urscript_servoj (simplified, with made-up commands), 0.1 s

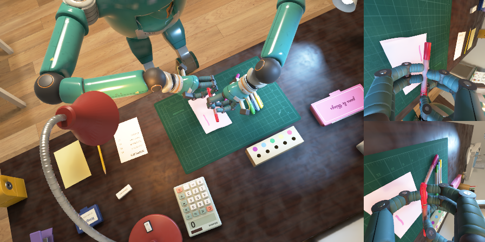R joints 114 62 -81 115 85 -33 4, 513 53 806, 19 73 -66, 14 65 75, 5, tips 0 -12 128, 12 10 130, -12 10 130. L joints 119 59 -85 81 135 -61 112, 576 29 805, -15 -65 -75, -17 -73 67, 4, tips 0 12 129, 12 -8 130, -12 -9 130. Torso joints 294. Base. Camera 889 -132 1619, -37 5 -93, 41 90 -11
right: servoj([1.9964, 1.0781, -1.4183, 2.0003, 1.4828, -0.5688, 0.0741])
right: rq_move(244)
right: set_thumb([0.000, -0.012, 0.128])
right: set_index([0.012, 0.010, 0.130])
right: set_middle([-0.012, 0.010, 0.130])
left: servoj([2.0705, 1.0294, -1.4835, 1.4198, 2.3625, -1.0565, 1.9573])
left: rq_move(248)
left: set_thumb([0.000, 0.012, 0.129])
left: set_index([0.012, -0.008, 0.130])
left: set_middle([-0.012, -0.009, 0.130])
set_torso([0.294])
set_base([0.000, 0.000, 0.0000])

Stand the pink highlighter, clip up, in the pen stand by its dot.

right: rq_move(255)
right: set_thumb([0.000, 0.003, 0.117])
right: set_index([0.012, -0.004, 0.122])
right: set_middle([-0.012, -0.004, 0.122])
left: servoj([2.0677, 1.0620, -1.4841, 1.4851, 2.3521, -1.0324, 1.9816])
left: rq_move(255)
left: set_thumb([0.000, -0.003, 0.119])
left: set_index([0.012, 0.006, 0.121])
left: set_middle([-0.012, 0.004, 0.122])
set_base([0.000, 0.000, -0.0001])
